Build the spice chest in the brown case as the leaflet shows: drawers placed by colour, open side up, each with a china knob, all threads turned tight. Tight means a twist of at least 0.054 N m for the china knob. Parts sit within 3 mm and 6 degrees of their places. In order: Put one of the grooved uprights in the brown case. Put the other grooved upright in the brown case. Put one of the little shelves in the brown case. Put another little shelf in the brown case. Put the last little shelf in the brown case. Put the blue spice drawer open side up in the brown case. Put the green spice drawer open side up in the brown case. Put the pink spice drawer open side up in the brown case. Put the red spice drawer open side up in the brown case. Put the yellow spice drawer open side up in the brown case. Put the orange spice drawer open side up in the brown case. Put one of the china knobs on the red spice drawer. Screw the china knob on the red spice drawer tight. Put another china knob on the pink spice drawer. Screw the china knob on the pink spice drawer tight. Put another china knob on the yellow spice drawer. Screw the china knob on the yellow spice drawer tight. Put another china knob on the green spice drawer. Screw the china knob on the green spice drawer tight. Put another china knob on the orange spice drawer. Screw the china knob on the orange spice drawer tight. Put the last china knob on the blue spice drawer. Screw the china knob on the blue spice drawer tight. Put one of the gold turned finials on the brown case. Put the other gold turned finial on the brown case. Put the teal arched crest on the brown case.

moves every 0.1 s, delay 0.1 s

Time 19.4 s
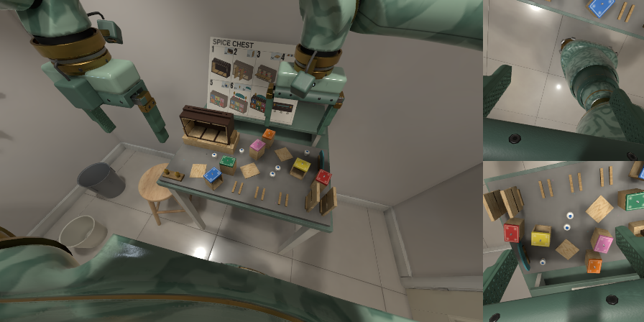C553 R531565323500600499403501523110e592512285 L448557310500600500597500476110e381506285 E513553

hold
R500503500 L500503500e500505502
R500510500e500502500 L500510500e499516505
R500519501e500506500 L500519500e499527508
R500524501e501512502 L500524501e498533509
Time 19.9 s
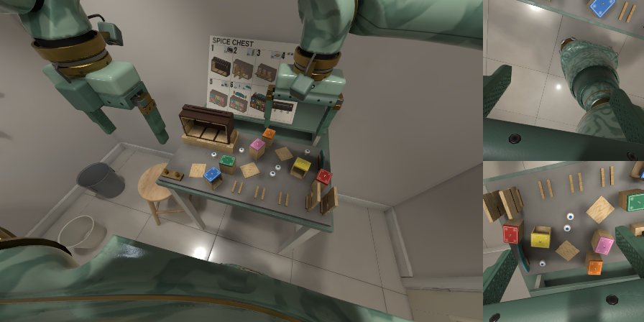C553 R531566323501600499403501523110e592510284 L448558309500600500597500476110e380506286 E513553

R500525500e502515503 L500525501e499533509
R500521499e502514503 L500521499e499530508
R500515498e502512502 L500516498e499527507
R500507498e501508501 L500509498e500522506
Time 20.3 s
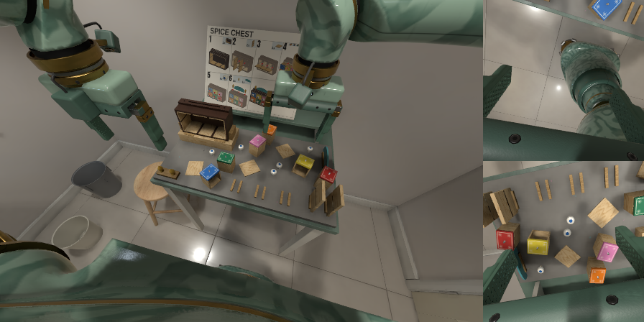C553 R530567320501600499403501523110e592508282 L447559306500600500597500476110e379511286 E513553

Re500503500 Le500513503
L500499499
hold
hold
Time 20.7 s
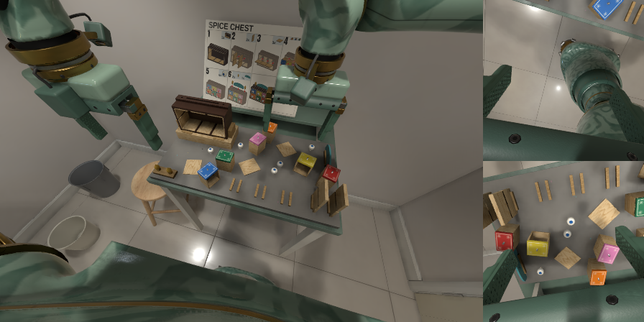C553 R530564318501600499403501523110e591505281 L447556305500600500597500476110e378513286 E513553

hold
B500502499
B500508498
B500516496
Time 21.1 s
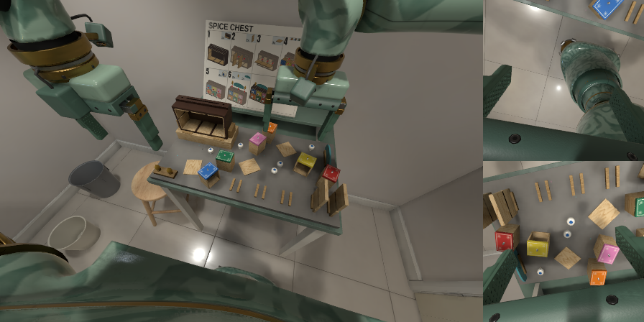C553 R530565318500600499403501523110e591505281 L447557305499600500597501476110e378513286 E513553

B501524494
B501532492
B501538491
B501544489
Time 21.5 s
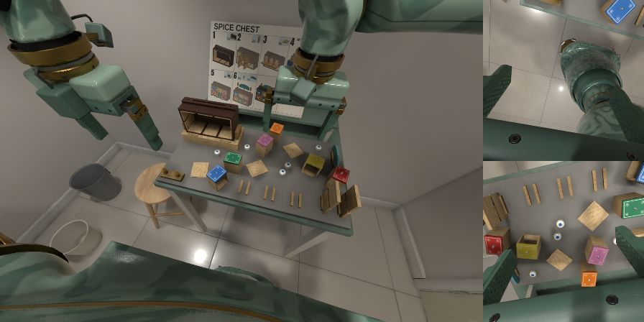C553 R530565318500600499403501523110e593505281 L447557305499600500597501476110e380513285 E513553

B501548488
B501552487
B502554487
B502555487
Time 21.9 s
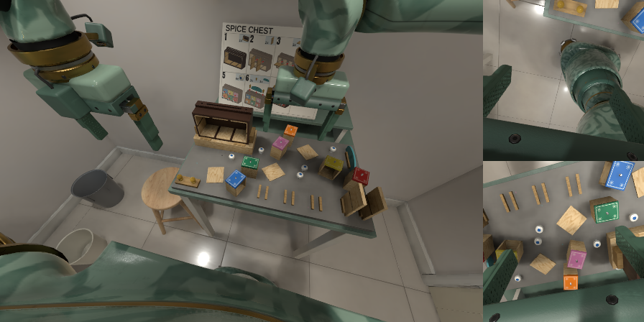C553 R530565318501600499403501523110e594506281 L447557305500600500597500476110e381513285 E513553

B502554487
B501552487
B501549488
B501544489
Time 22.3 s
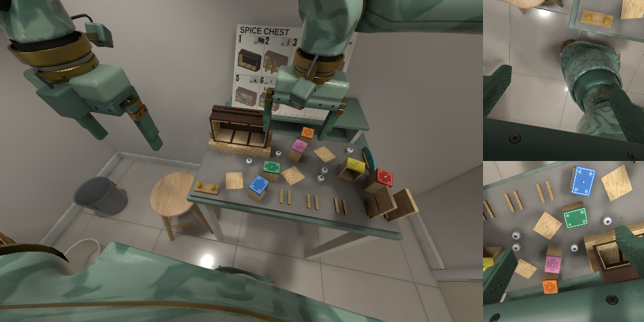C553 R530565318501600499403501523110e594505281 L447557305500600500597500476110e381513285 E513553

B501539491
B501532492
B501525494
B500517496
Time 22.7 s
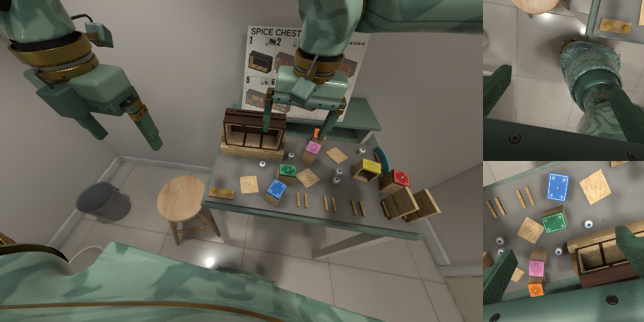C553 R530565318501600499403501523110e592505281 L447557305500600500597500476110e379513286 E513553

B500510498
hold
hold
hold
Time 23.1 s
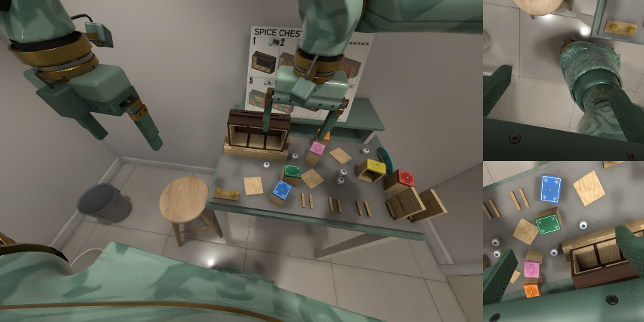C553 R530565318501600499403501523110e592505281 L447557305500600500597500476110e379513286 E513553

E490498
E465494
E433488
E408484
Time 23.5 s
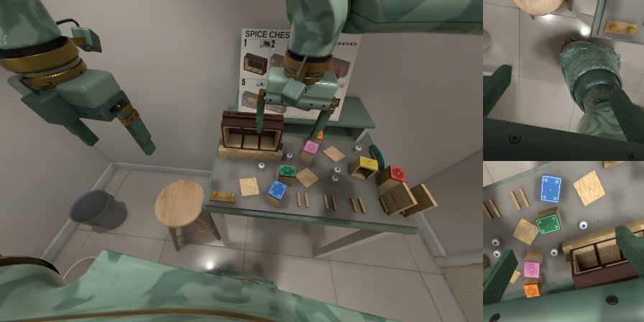C552 R523565320501600499401501516110e588506287 L442557300500600500599500483110e375514277 E509552

E403483
E419486
E449491
hold
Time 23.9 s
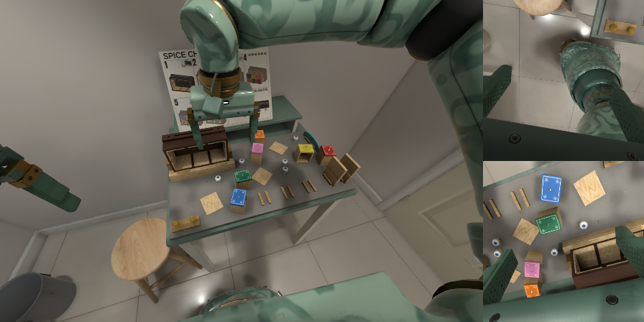C549 R489566321501600499402501478110e561507315 L421558273500600500598500521110e367515226 E487549

hold
hold
hold
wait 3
R499500498499500501500
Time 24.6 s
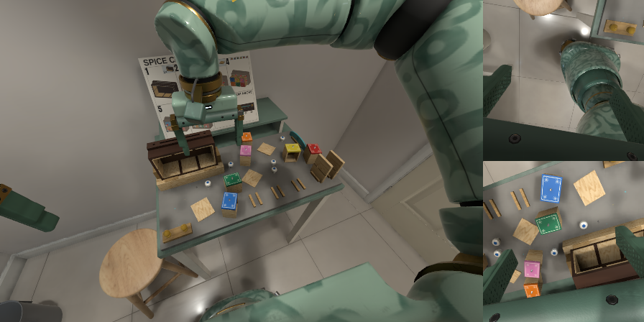C548 R485566320501600500404501473110e556507318 L419558269500600500596500526110e368515219 E484548

R497501495497499502500
R495503491495498503500
R493505486493497505500
R490506482490497507500
